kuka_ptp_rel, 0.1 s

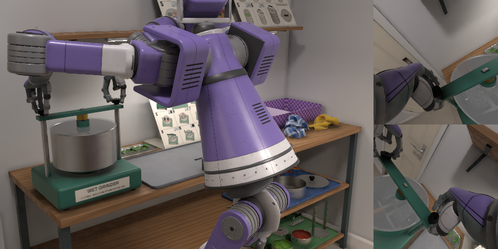R joints 131 30 -110 119 63 -68 88, 471 -21 314, 0 0 -100, 99 16 0, 37, tips 14 20 124, 24 72 125, 6 72 125, -11 42 59. L joints 125 63 -105 111 70 -58 47, 527 241 314, -1 0 -100, -99 14 1, 36, tips 14 -21 124, 24 -72 125, 6 -72 125, -10 -42 61. Torso joints 481. Base. Camera -653 978 610, 60 -76 -26, -78 -62 0

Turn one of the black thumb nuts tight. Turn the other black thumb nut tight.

R: PTP_REL {A1 -0.08, A2 1.97, A3 -0.32, A4 -1.23, A5 4.20, A6 6.04, A7 -13.01}
R: SET_ring({ring_x 0.5, ring_y -0.8, ring_z 1.2})
L: PTP_REL {A1 -0.20, A2 -2.54, A3 0.22, A4 0.45, A5 -2.61, A6 -6.76, A7 11.14}
L: GRIP(36.9)
L: SET_index({index_x -1.0, index_y -0.9, index_z 0.0})
